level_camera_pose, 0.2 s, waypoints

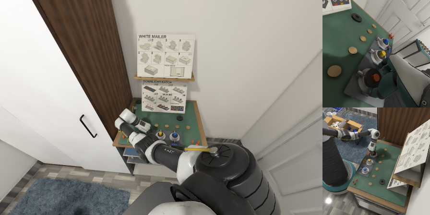R -113 698 485, 0 100 0, 99 0 -11, 37, tips 15 10 124, 15 80 126, 7 45 63, -10 43 56, -22 42 51. Base. Head -43 42. Camera 754, 0 67 74, 100 0 0
R472674371500600500599500489037t500500500i500500500m500500500r500500500l500500500 B500500500 E500500

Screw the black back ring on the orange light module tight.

R472674371500600499600500508044t499495500i500505500l501499501
